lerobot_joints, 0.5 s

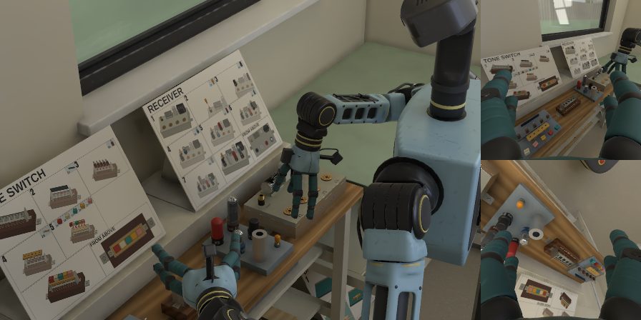R joints 36 49 -47 128 61 -91 -69, 394 -125 213, 14 24 -96, -66 74 9, 112, tips 19 -66 131, 19 66 131, -19 66 131, -19 -66 131. L joints -13 26 59 117 -61 91 -143, 362 376 420, 63 -77 -7, -78 -63 -2, 112, tips 19 66 131, 19 -66 131, -19 -66 131, -19 66 131. Torso joints 809. Base. Camera -176 1293 1241, 38 -77 -52, -90 -43 -2
{"right_j1.pos": 35.7, "right_j2.pos": 48.6, "right_j3.pos": -47.2, "right_j4.pos": 128.1, "right_j5.pos": 60.9, "right_j6.pos": -90.7, "right_j7.pos": -69.0, "right_grip.pos": 100, "right_thumb_x.pos": 18.6, "right_thumb_y.pos": -66.0, "right_thumb_z.pos": 131.1, "right_index_x.pos": 18.6, "right_index_y.pos": 66.0, "right_index_z.pos": 131.1, "right_middle_x.pos": -18.6, "right_middle_y.pos": 66.0, "right_middle_z.pos": 131.1, "right_ring_x.pos": -18.6, "right_ring_y.pos": -65.9, "right_ring_z.pos": 131.1, "left_j1.pos": -13.4, "left_j2.pos": 26.4, "left_j3.pos": 58.9, "left_j4.pos": 117.4, "left_j5.pos": -61.5, "left_j6.pos": 91.3, "left_j7.pos": -142.9, "left_grip.pos": 100, "left_thumb_x.pos": 18.6, "left_thumb_y.pos": 66.1, "left_thumb_z.pos": 131.0, "left_index_x.pos": 18.6, "left_index_y.pos": -66.1, "left_index_z.pos": 131.0, "left_middle_x.pos": -18.6, "left_middle_y.pos": -66.1, "left_middle_z.pos": 131.0, "left_ring_x.pos": -18.6, "left_ring_y.pos": 66.2, "left_ring_z.pos": 131.0, "t1.pos": 809.3, "forward.pos": 0.0, "left.pos": 0.0, "turn_left.pos": 0.0}

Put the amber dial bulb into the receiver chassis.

{"right_j1.pos": 53.6, "right_j2.pos": 48.7, "right_j3.pos": -66.6, "right_j4.pos": 126.2, "right_j5.pos": 38.4, "right_j6.pos": -97.9, "right_j7.pos": -101.3, "right_grip.pos": 100, "right_thumb_x.pos": 18.6, "right_thumb_y.pos": -65.8, "right_thumb_z.pos": 131.2, "right_index_x.pos": 18.6, "right_index_y.pos": 65.7, "right_index_z.pos": 131.2, "right_middle_x.pos": -18.6, "right_middle_y.pos": 65.7, "right_middle_z.pos": 131.2, "right_ring_x.pos": -18.6, "right_ring_y.pos": -65.7, "right_ring_z.pos": 131.2, "left_j1.pos": -13.4, "left_j2.pos": 26.5, "left_j3.pos": 58.9, "left_j4.pos": 117.4, "left_j5.pos": -61.4, "left_j6.pos": 91.3, "left_j7.pos": -142.8, "left_grip.pos": 100, "left_thumb_x.pos": 18.6, "left_thumb_y.pos": 66.1, "left_thumb_z.pos": 131.0, "left_index_x.pos": 18.6, "left_index_y.pos": -66.2, "left_index_z.pos": 131.0, "left_middle_x.pos": -18.6, "left_middle_y.pos": -66.2, "left_middle_z.pos": 131.0, "left_ring_x.pos": -18.6, "left_ring_y.pos": 66.2, "left_ring_z.pos": 131.0, "t1.pos": 808.2, "forward.pos": 0.0, "left.pos": 0.1, "turn_left.pos": 0.0}
